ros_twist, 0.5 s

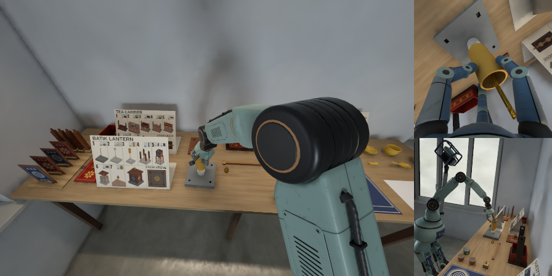R 540 266 985, 33 17 -93, 84 41 37, 48, tips 0 -21 147, 34 16 154, -33 17 153. Base. Head 3 41. Camera 56 214 1551, 75 4 -66, 5 -100 0

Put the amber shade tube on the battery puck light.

twist: {linear: {x: -0.001, y: 0.000, z: -0.020}, angular: {x: 0.00, y: 0.00, z: 0.00}}
gripper: {position: 0.033}
thumb: {thumb_x: 0.000, thumb_y: 0.000, thumb_z: 0.000}
index: {index_x: 0.000, index_y: 0.000, index_z: 0.000}
middle: {middle_x: 0.000, middle_y: 0.000, middle_z: 0.000}
cmd_vel: {linear: {x: 0.000, y: 0.000}, angular: {z: 0.000}}
head: {pan: 0.00, tilt: 0.00}
